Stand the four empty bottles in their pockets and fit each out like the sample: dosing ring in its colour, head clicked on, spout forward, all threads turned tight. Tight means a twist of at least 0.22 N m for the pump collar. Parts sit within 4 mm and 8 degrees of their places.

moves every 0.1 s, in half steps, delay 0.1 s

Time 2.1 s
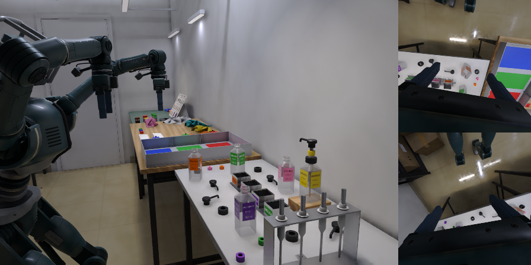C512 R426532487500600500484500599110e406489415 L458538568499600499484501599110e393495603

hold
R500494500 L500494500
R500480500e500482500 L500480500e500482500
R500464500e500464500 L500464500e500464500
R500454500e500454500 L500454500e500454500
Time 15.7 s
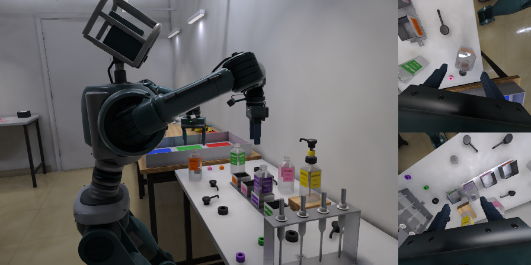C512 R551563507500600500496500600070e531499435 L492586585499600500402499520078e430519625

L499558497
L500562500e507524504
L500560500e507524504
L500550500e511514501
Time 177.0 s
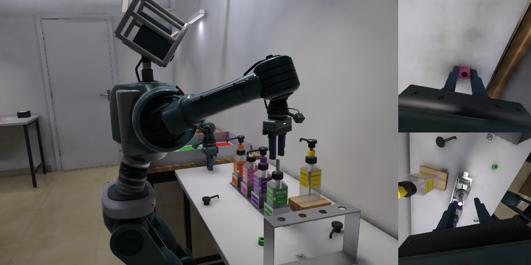C512 R564571485500600500433500425044e547503414 L510628619499600500472500596025e447535632

R454544408500480500500e455530415
R457572412497480501500
R460582420498480499500
R462590428500480500500
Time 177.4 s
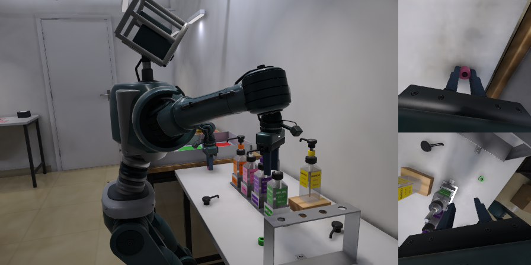C512 R555580466500600500445500417044e537508396 L510627619500600500472500596024e446535632

R468598435500478500500e461566449
R472606444497478501500e466566456
R478606455497480501500e478558473
R484598470500484500500e488546488
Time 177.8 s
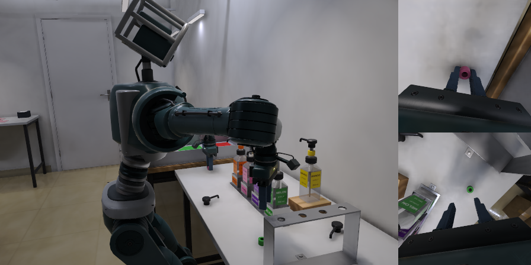C512 R548602453500600500459500409044e529522385 L510627619499600500472500596024e446535632

R492584480500488500500e497538496 Le500498500
R496560491500492500500
R499536497
R500516500
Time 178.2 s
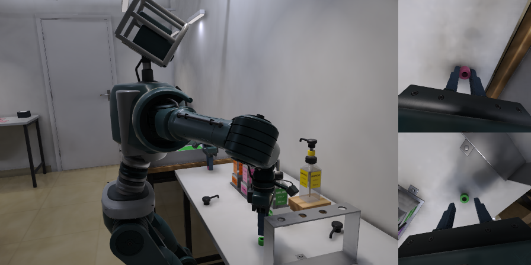C512 R546617450499600500466500406044e528530383 L510627619500600500472500596024e446535632

hold
hold
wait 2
R499520502
R498538504
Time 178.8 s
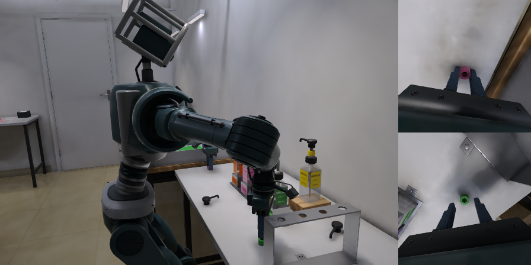C512 R547619450500600500466500406044e528531384 L510627619500600500472500596024e446535632

R499542502
R500536500
R500522500
hold
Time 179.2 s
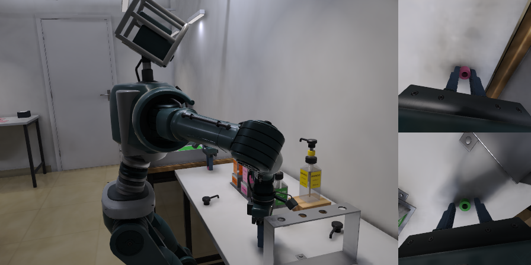C512 R546627450499600500466500406044e531534386 L510627619500600500472500596024e446535632

hold
R500500500500500500460
R500500500500500500460
R500500500500500500460
hold
